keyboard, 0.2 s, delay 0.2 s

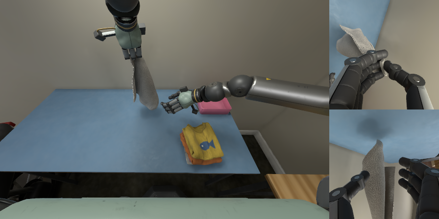R 20 406 406, -75 57 33, -40 0 -91, 55, tips 0 -37 145, 23 36 146, 0 36 146, -23 35 146. L -136 184 475, -20 77 60, -25 -64 73, 0, tips 0 6 143, 23 -3 144, 0 -12 147, -23 -5 145. Base. Head 0 49. Camera 602, 0 75 66, 100 0 0

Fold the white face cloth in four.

R> a12 f1 s4 e2 x1 middle 0 -1 0 L> a5 f1 w2 q4 x1
